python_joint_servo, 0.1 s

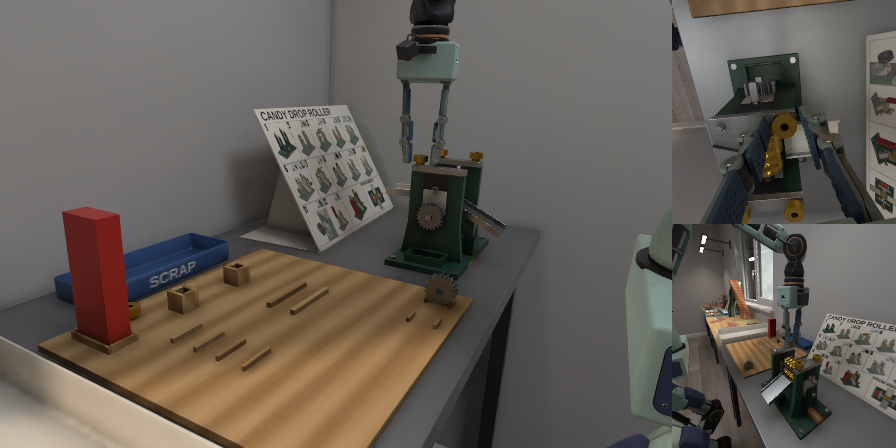R joints 12 23 -27 97 11 62 -142, 435 -272 205, 0 -1 -100, 99 16 0, 36. Torso joints 326. Base. Camera 150 548 312, 47 -84 -28, -87 -49 3
arm.servo_j([0.216, 0.408, -0.471, 1.699, 0.192, 1.076, -2.477])
arm.gripper.move(0.036)
torso.move(0.326)
base.move(0.000, 0.000, 0.000)

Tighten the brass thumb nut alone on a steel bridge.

arm.servo_j([0.216, 0.406, -0.472, 1.700, 0.192, 1.075, -2.477])
arm.gripper.move(0.013)
